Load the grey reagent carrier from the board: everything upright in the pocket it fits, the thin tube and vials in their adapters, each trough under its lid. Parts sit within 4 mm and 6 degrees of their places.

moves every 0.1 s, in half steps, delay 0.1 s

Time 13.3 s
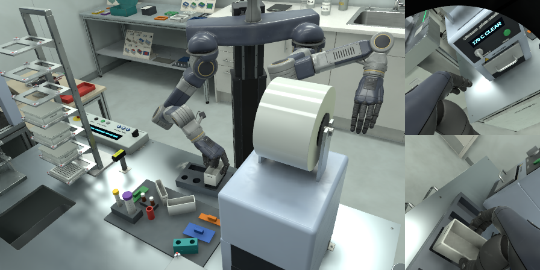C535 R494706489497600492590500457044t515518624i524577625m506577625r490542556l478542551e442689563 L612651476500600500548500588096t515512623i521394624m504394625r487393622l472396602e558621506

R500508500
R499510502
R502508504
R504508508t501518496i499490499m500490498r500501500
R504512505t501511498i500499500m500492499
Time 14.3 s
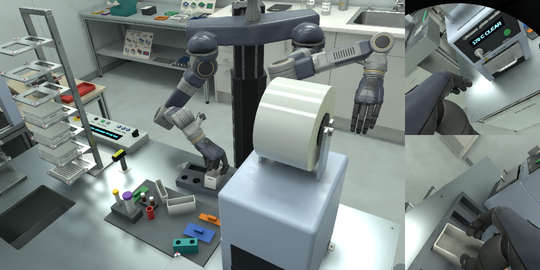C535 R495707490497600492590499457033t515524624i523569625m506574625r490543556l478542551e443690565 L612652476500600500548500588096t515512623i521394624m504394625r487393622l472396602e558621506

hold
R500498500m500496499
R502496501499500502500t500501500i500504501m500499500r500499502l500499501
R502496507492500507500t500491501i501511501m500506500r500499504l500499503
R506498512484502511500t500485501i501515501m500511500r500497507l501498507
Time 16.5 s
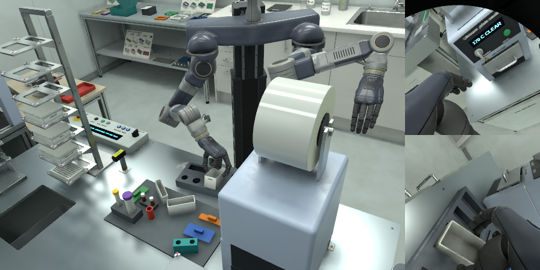C535 R495710490487596476590501456063t515508624i524586626m506585625r490540566l479540559e447693574 L612652476500600500548500588096t515512623i521394624m504394625r487393622l472396602e558621506

R502510501
hold
R500500503
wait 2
Rt500506500i500496500m500496500
Rt500512500i500488500m500488500
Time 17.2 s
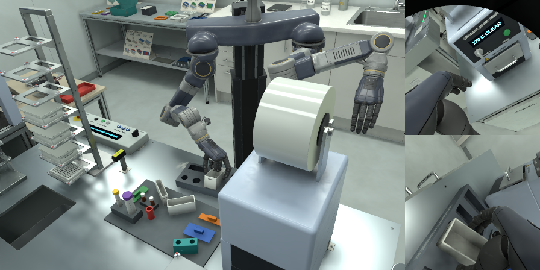C535 R494712490487596476590501456063t515508624i524586626m506585625r490540566l479540559e448694574 L612651476500600500548500588096t515512623i521394624m504394625r487393622l472396602e558621506

Rt500507500i500492500m500492500
Rt500506500i500498500m500498500r500500499
Rt500513499i499496499m500496499r500500497l500500498
Rt501521497i499492499m500492498
Rt501520496i499490498m500490497r500500497l501500497
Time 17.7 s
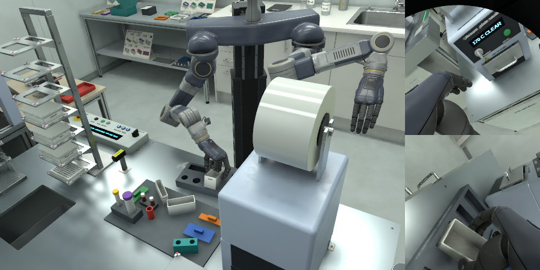C535 R495712490487596476590501456046t515517624i524578625m506579625r490540565l479540558e448694574 L612652476500600500548500588096t515512623i521394624m504394625r487393622l472396602e558621506

Rt501521496i499488498m500487497r500500497
Rr500500497l501500498
Rr500500497l500500498
Rr500500497l500500498
hold
Rr500501497l500501498
R500500500
hold
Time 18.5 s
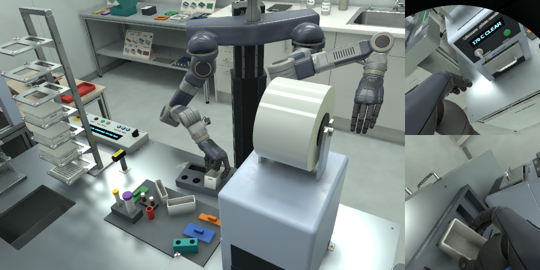C535 R495712490487596476590501456045t515518624i523578625m506578625r490540558l479541553e448694574 L612651476500600500548500588096t515512623i521394624m504394625r487393622l472396602e558621506

Rr500501499l500501498
hold
R502502501
Rt502522495r499502499
hold
R500498500503500500500
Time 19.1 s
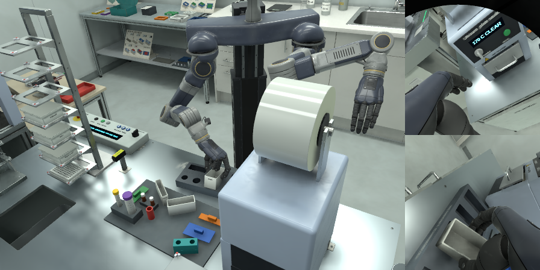C535 R495712490487596476590501456044t515518624i523577625m506578625r490542556l478542551e448694574 L612651476500600500548500588096t515512623i521394624m504394625r487393622l472396602e558621506

R500496500504500498500
R500494500505500496500
R500490500508500496500
R500488500511500496500
R498486499512500494500
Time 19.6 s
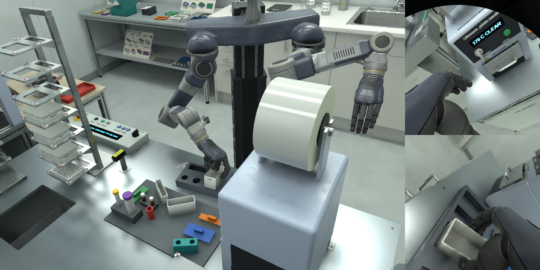C535 R494710490489598483590502456044t516518624i523578625m506578625r490543556l478542551e446692569 L612652476500600500548500588096t515512623i521394624m504394625r487393622l472396602e558621506

R498484499512500494500
R498486499509500495500
R500490500508500496500
R500492500507500498500
R500494500
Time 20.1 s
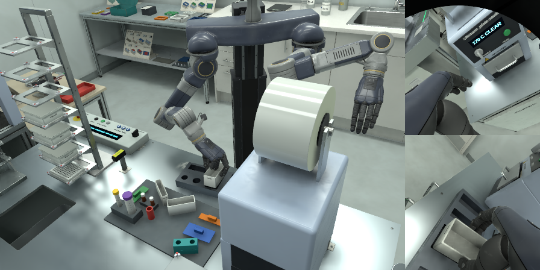C535 R494707489494600492590502456044t516518624i523578625m506578625r490543556l478542551e442690563 L612651476500600500548500588096t515512623i521394624m504394625r487393622l472396602e558621506

R502496501501500498500
hold
R500498503
hold
hold
R503500502499498502500
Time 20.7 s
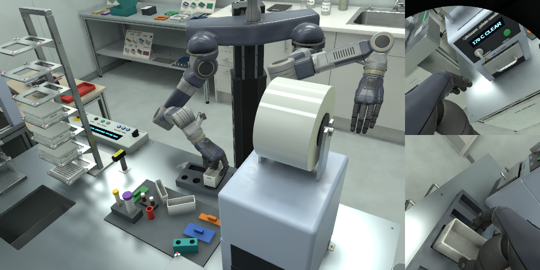C535 R494707489494600493590502456044t516518624i523578625m506578625r490543556l478542551e442690563 L612651476500600500548500588096t515512623i521394624m504394625r487393622l472396602e558621506

R503502502498498503500
R503504502
R502506501t500522495i500489499
R502508504
R502508507
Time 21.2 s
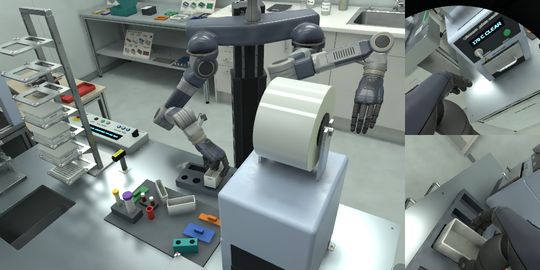C535 R494709489493599492590503457044t515518624i524577625m506578625r490543556l478542551e443690564 L612651476500600500548500588096t515512623i521394624m504394625r487393622l472396602e558621506

R504506508
R502508504503498500500
R500510500506498499500
R498510499507500498500
R498510499505500496500
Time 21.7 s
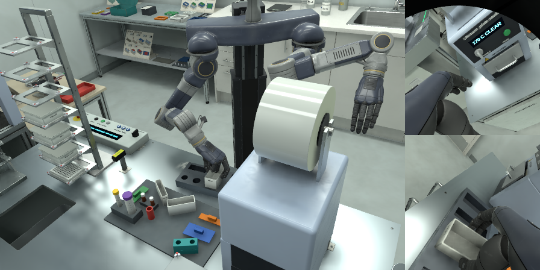C535 R494711490494600495590503457044t515518624i524578626m506578625r490543556l478542551e444691564 L612652476500600500548500588096t515512623i521394624m504394625r487393622l472396602e558621506

R498508499505500496500
R498508499506500499500
R498510499506500499500
R500510500
R502510501
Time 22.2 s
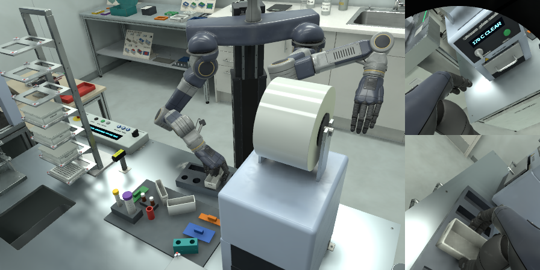C535 R494714489497600500590503457044t515518624i524578626m506578625r490543556l478542551e444691563 L612652476500600500548500588096t515512623i521394624m504394625r487393622l472396602e558621506

R500510503t502522495
hold
R502498501
hold
R500500503
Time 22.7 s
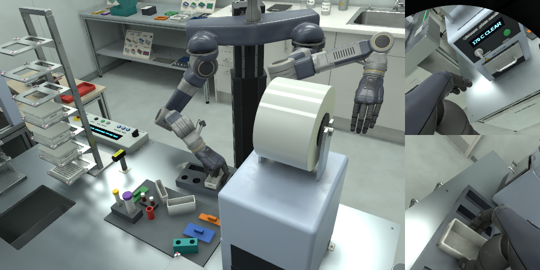C535 R494715489496600500590503458044t515518624i524577626m506578625r490543556l478542551e444691563 L612652476500600500548500588096t515512623i521394624m504394625r487393622l472396602e558621506

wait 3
Rt502517497i499492499m499491498
Rt500506500i500497500m500497500
Rt500499500i500501500m500501500
Rt500498500i500502500m500502500
Rt500497500i500503500m500503500
Rt500496500i500504500m500504500
Rt500495500i500504500m500505500r500500503l500499504
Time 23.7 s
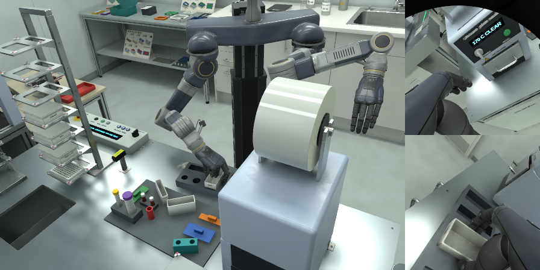C535 R494715489496600500590503458052t515514625i524581626m506581625r490543556l478542551e444691563 L612652476500600500548500588096t515512623i521394624m504394625r487393622l472396602e558621506

Rm500502500r500499504l500499503
Rr500498507l501498506
Ri499500500r500499504l500500503
R502498501r500501503l500500503
R502488501r500500502l500500502
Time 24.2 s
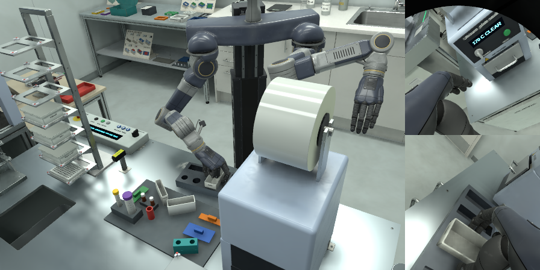C535 R494715489496600500590503458058t515510625i524583626m506583625r490541563l478540556e444691563 L612651476500600500548500588096t515512623i521394624m504394625r487393622l472396602e558621506

R500478503r500500502
R500474503
R502474501r500500501l501500501
R502484501r500499501
hold
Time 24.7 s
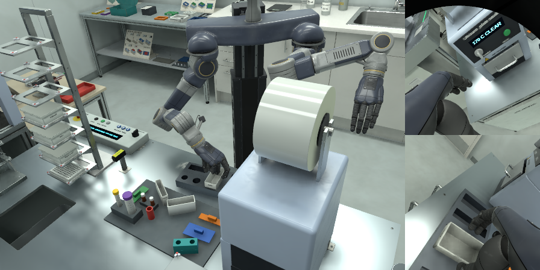C535 R494709489496600500591503458058t515510625i523583626m506583625r490541565l479540559e442689560 L612651476500600500548500588096t515512623i521394624m504394625r487393622l472396602e558621506

Rr500499501l500499501
hold
R500498503t500504500i500496500m500496500
R494490501500496500500t500506500i500493500m500493500
R484482498500492500500i500498500m500497500r500500499l501500499
R465480493500484500500t500502500i500498500m500497500r500501500l501500500
R446482488500474497500t499504500i500494500m500495500r500500501
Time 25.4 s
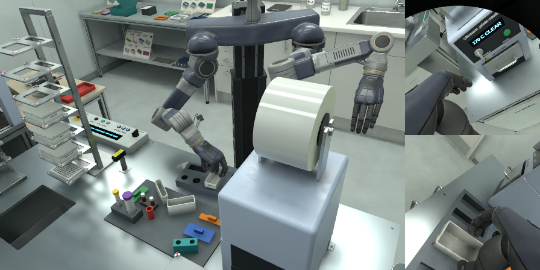C535 R491707488496600500592503462048t516515625i523579626m506578625r490540566l479539559e439686558 L612652476500600500548500588096t515512623i521394624m504394625r487393622l472396602e558621506

R434488484500468497500i500495500r500500501
R427492484501466498500t500504500i500495500
R427494484500466500500t501507499i500496499m500497499r500500499
R427498484500466500500t501514497i500492498m500493498r500500497l500500498e473458469
R427500484500466500500t500501500i500501500m501500500r500500499l500501500e476456466
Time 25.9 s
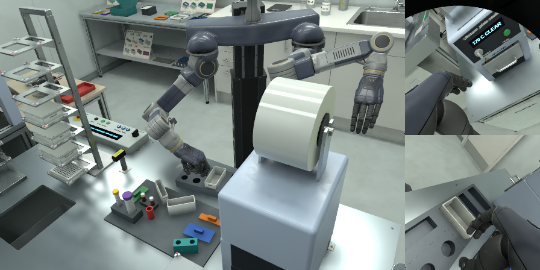C535 R472704484498600499600502492035t515522624i523571625m506572625r490540566l479539560e432677552 L612651476500600500548500588096t515512623i521394624m504394625r487393622l472396602e558621506

R427498484501464498500i500503501m500502501r500500501e478454463
R427498484501464498500l500500501e475442460
R428500482500466500500i500501500e478436460
R431504485500468500500e483436459
R440508486500470500500t500499500e493448457
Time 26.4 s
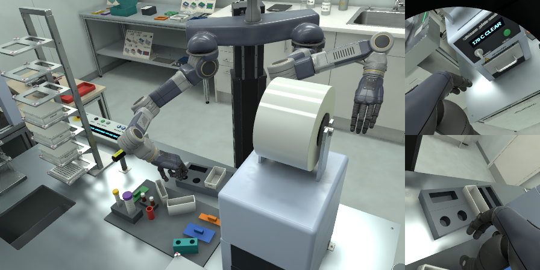C535 R451705478500600500597500525036t515522624i523573626m506573625r490540566l479539560e426661542 L612651476500600500548500588096t515512623i521394624m504394625r487393622l472396602e558621506

R456510491499480502500e500470467
R477510497499488502500
R492506501
hold
hold
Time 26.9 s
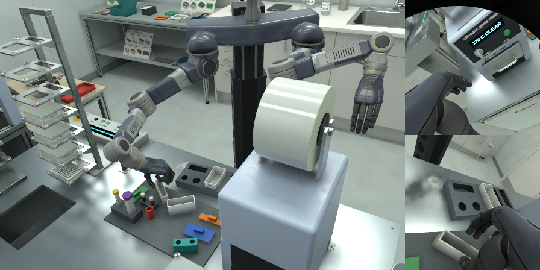C535 R443707476500600500593500538037t515521624i523573625m506573625r490540566l479539560e426657538 L612651476500600500548500588096t515512623i521394624m504394625r487393622l472396602e558621506

hold
R502500501
R502502501
R502508501
R503518502
R503526502
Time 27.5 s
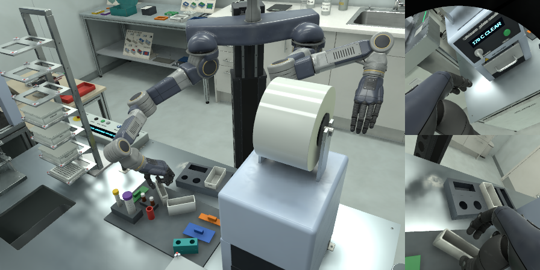C535 R443710476500600500593500538037t515521624i523573625m506573625r490540566l479539560e426658538 L612651476500600500548500588096t515512623i521394624m504394625r487393622l472396602e558621506

R503526502
R502520501
R502512501
hold
hold
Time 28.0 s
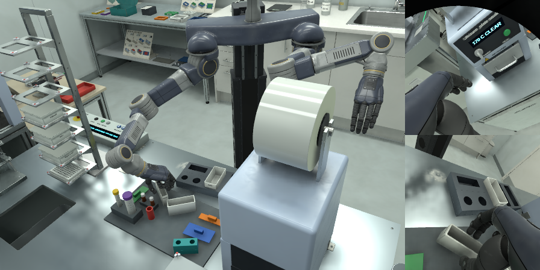C535 R443715476500600500593500538037t515521624i523573625m506573625r490540566l479539560e428660537 L612651476500600500548500588096t515512623i521394624m504394625r487393622l472396602e558621506

hold
hold
hold
R503496502
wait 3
Rt500509500i500492500m500491500
Rt500502500i500498500m500499500
Rt501509498i500496499m500496498r500500498l500500499
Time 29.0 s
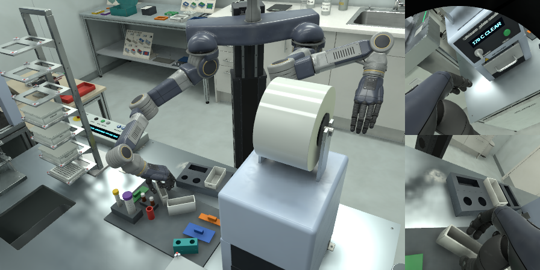C535 R443714476500600500593500538029t515525625i524569625m506569626r490540566l479539560e427660537 L612651476500600500548500588096t515512623i521394624m504394625r487393622l472396602e558621506

Rt500505500i500495500m500494500r500501500l501500500
Rt500503500i500496500m500495500r500500501
Rt500501501i500496501m500496501r500500501l500500501
Rt500504499i500499499m500499499
Rt501512496i499495498m500495497r500500497l500500498
Rt502520493i499492497m500492496
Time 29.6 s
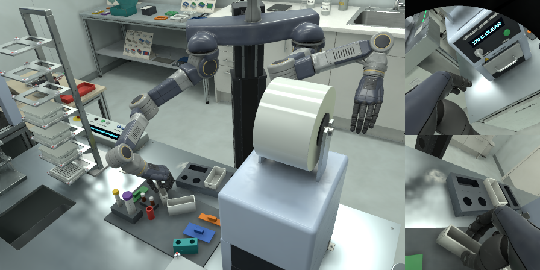C535 R443714476500600500593500538021t515529624i524565625m506565625r490540566l479539560e427660537 L612651476500600500548500588096t515512623i521394624m504394625r487393622l472396602e558621506

Rt502520493i499491497m499491496r500500497l501500497
Ri499490498m499490497r500500497l501501497
Ri499490497r500500497
Rr500500497l501500498
Rr500500497l500500498
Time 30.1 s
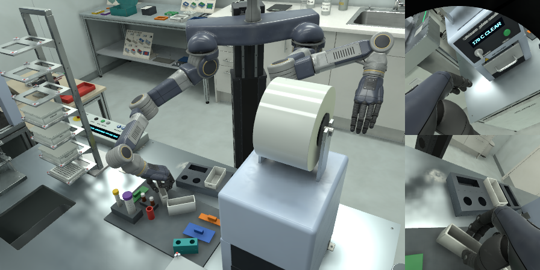C535 R443714476500600500593500538019t516531624i524564625m506564625r490540561l479540555e427660537 L612651476500600500548500588096t515512623i521394624m504394625r487393622l472396602e558621506

hold
R503492502t501519494m500491496r500501497l500500498
R503478502
R515462504500504500500l500501498
R538446507500512500500e489492514
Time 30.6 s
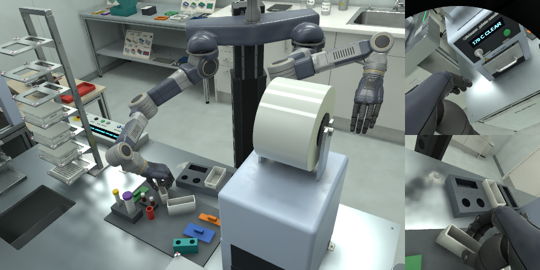C535 R444710476500600500593500537019t515530624i524564625m506564625r490541557l479540552e427660538 L612651476500600500548500588096t515512623i521394624m504394625r487393622l472396602e558621506

R559444508498520499500r499501499e489500524
R577456509497526498500e496516528
R588470510497530498500r500501499l500501499e501524528
R591478510497532498500
R593484511497532498500
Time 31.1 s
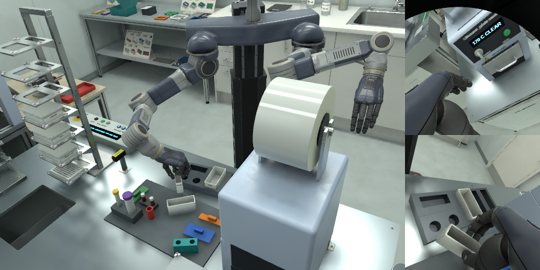C535 R465700478501600497599500513019t515530624i524564625m506564625r490542556l478542551e426664546 L612651476500600500548500588096t515512623i521394624m504394625r487393622l472396602e558621506

R593490511496532499500r499501499
R593492511496534499500e511526516
R593494511497534498500e510522510
R594498512496532499500e513522503
R594500512496532499500e516524495
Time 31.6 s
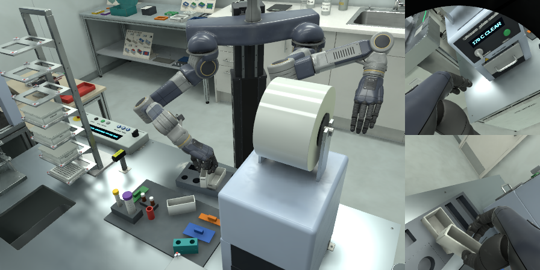C535 R490698481499600493598499481019t515530624i524564625m506564625r489543556l478542551e429671549 L612651476500600500548500588096t515512623i521394624m504394625r487393622l472396602e557621506

R587504512496530499500e519522489
R577510509497526500500e518520486
R558516507498520499500e519518489
R535522507498512499500e514518498
R516520505
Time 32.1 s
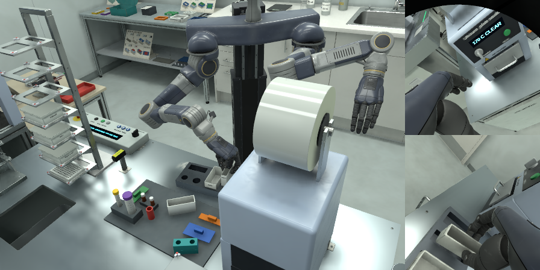C535 R508702482498600491592498461019t515530624i524564625m506564625r489543556l478542551e433676547 L612652476500600500548500588096t515512623i521394624m504394625r487393622l472396602e557621506

R506516502498502499500
R502512501
R500508503
R500504503
hold
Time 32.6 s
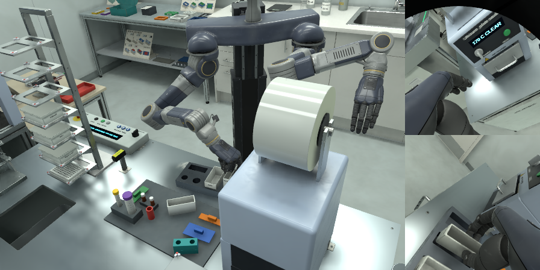C535 R509705483498600491592498460019t515530624i524564625m506564625r489543556l478542551e434678548 L612651476500600500548500588096t515512623i521394624m504394625r487393622l472396602e558621506

hold
R502498501499500502500
R502502501499502504500
R502506501499506504500
R502508501
R500510503
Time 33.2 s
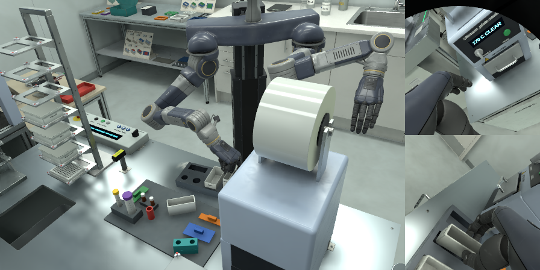C535 R509706482496599490591500458019t515530624i524564625m506564625r489543556l478542551e435679548 L612652476500600500548500588096t515512623i521394624m504394625r487393622l472396602e558621506

R502510504
R502508507
R504508505
R502508501503500500500
R498510499507500498500
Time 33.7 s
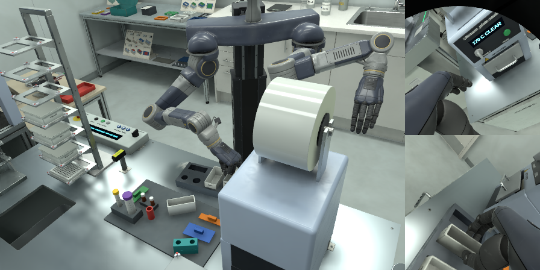C535 R509709483496599491591500458019t515530624i524564625m506564625r489543556l478542551e435680549 L612651476500600500548500588096t515512623i521394624m504394625r487393622l472396602e558621506

R498510499507500498500t503520493r500501500
R500508497505500496500
R500508497505500496500
R498510499505500496500
R500510500504500498500
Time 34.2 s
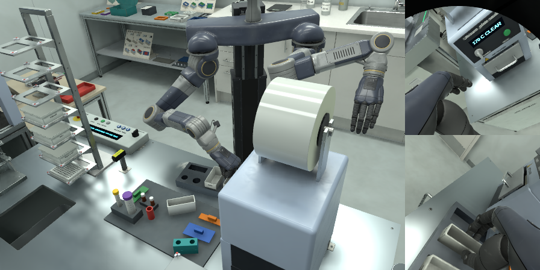C535 R508712482499600497591500458019t516530624i524564625m506564625r490543556l478542551e436681549 L612651476500600500548500588096t515512623i521394624m504394625r487393622l472396602e558621506

R500510500
R502510501
R500506503
hold
hold
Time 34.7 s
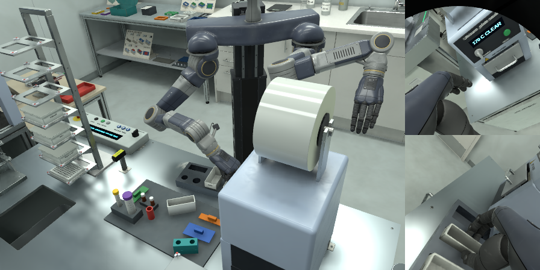C535 R508714482500600498591499458018t516531624i524564625m506564625r490543556l478542551e436681549 L612651476500600500548500588096t515512623i521394624m504394625r487393622l472396602e558621506

Rt501517494i498492498m499492497
Rt501508498i499496499m500496499
Rt500499500i500501500m500501500
Rt500498500i501502500m500502500
Rt500497500i501503500m500503500
Rt500497500i500504500m500504500
R502500501i500503500
Rt500497500r500499502l500499501
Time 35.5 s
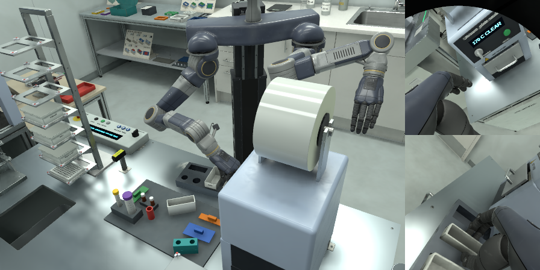C535 R508715482500600498591500458028t516526624i524569625m506569625r490543556l478542551e436681550 L612652476500600500548500588096t515512623i521394624m504394625r487393622l472396602e558621506

Rm500501500r500498506l501498505
R502490501m500501500r500498504l500498504
R500480503r500499507l501498504
R500474503i500501500r500499505l501499505
R502474501r500499505l501500504
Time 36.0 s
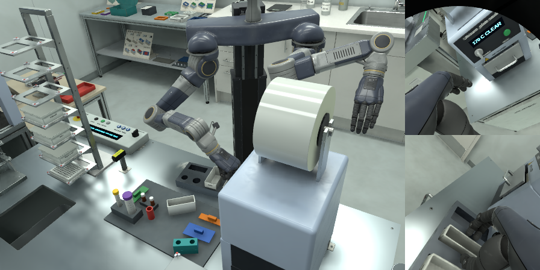C535 R508711482500600498590499457031t515524624i524570625m506570625r490541564l479539557e436680548 L612651476500600500548500588096t515512623i521394624m504394625r487393622l472396602e558621506

R502482501r500500502
Rr500500501
R500498503
R500498503
Rt500497500i500502500m500503500
R498494496500502500500t500495500i500504500m500505500
R494486488500506500500e494488488
